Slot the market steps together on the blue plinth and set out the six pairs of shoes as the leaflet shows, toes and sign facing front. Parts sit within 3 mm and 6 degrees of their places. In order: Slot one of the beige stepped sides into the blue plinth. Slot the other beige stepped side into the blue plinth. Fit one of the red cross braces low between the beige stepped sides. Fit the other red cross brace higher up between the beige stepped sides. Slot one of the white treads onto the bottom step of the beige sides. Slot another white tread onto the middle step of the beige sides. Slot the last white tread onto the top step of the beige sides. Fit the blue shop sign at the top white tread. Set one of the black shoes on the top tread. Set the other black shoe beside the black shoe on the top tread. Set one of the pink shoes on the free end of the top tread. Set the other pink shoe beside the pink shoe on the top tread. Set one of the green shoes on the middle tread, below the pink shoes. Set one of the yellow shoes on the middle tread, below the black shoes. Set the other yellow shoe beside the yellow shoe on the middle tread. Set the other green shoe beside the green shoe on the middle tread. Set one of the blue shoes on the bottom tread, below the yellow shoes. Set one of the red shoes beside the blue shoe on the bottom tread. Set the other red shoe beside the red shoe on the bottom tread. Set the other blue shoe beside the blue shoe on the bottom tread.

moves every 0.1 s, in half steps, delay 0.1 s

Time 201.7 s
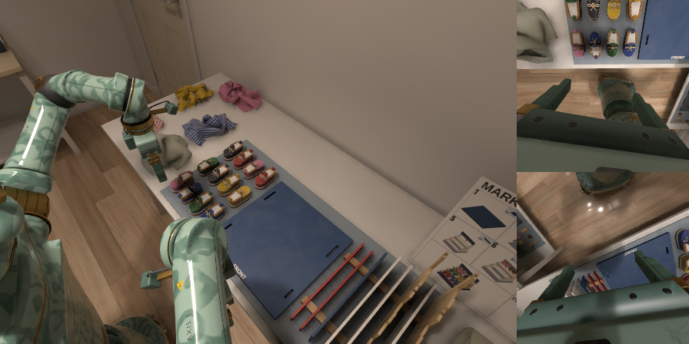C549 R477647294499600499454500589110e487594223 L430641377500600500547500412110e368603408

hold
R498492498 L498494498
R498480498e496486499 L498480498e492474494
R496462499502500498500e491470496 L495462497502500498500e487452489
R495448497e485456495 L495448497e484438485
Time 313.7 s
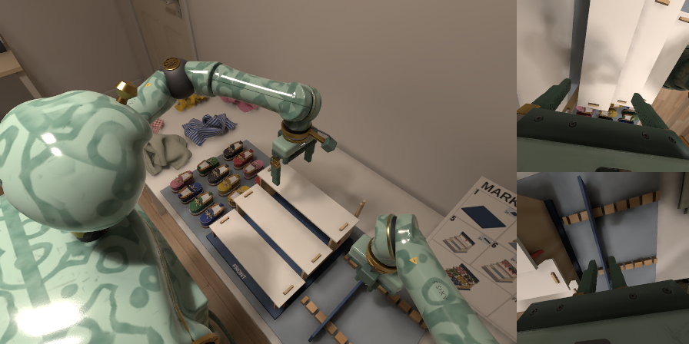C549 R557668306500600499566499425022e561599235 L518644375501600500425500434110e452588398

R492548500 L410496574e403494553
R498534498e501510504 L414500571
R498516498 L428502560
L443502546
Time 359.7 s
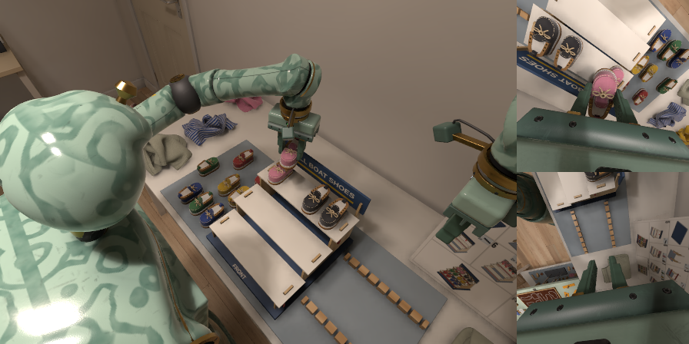C549 R573601303500600500575500566023e549564237 L520633376499600500415499553039e454599398

L513526476500544498500e512520491
L506544488500524498500
L501558496
L500564500
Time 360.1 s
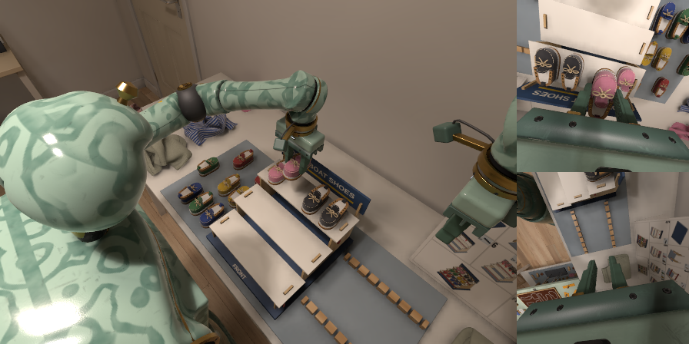C549 R573601303500600500575500566023e549564237 L522639372500600500433500574039e458603396

L500562500
L498552500
L498540500
L500522500
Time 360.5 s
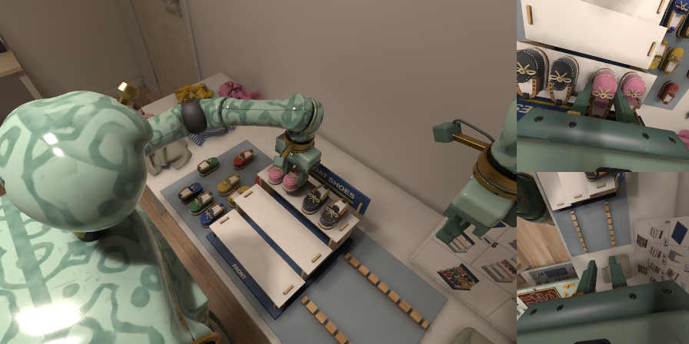C549 R573601303500600500575500566023e549564237 L522653372500600500433500574039e457614396

L500506498
hold
hold
hold
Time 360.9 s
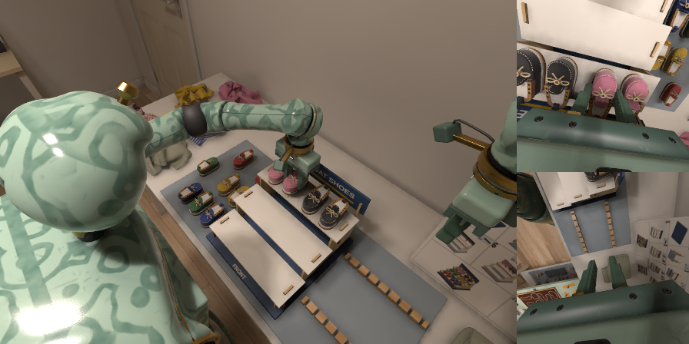C549 R573601303500600500575500566023e549564237 L522655372500600500433500574039e457616395

L500504500
L500510498502502498500
L499514496
L500512498
hold
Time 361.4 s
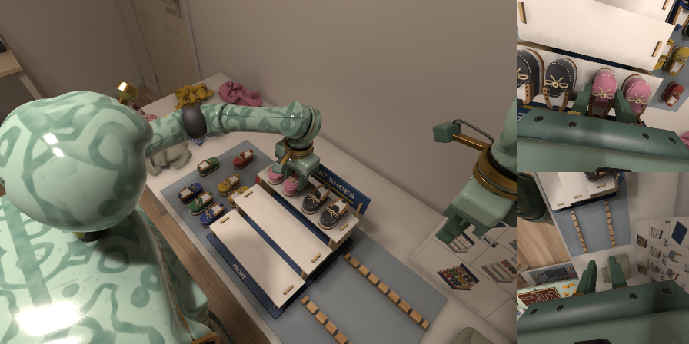C549 R573601303500600500575500566023e549564237 L522657372501600500433500575039e456618395

hold
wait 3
L498502500502500500511
hold
hold
